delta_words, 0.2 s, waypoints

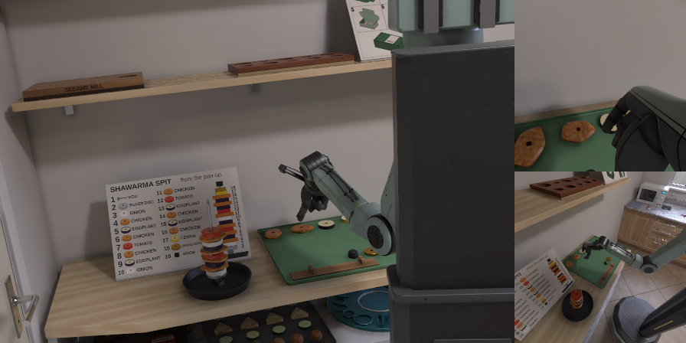R 102 638 1673, -31 93 19, 50 -1 86, 39, tips 20 16 140, 20 96 141, 8 52 89, -13 48 79. Base. Camera 1617, -3 28 96, 100 9 0

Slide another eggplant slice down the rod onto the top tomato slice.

R right 35 down 10 away 37 cw 5t500500501i500500500m500500499r500500500 B500500500
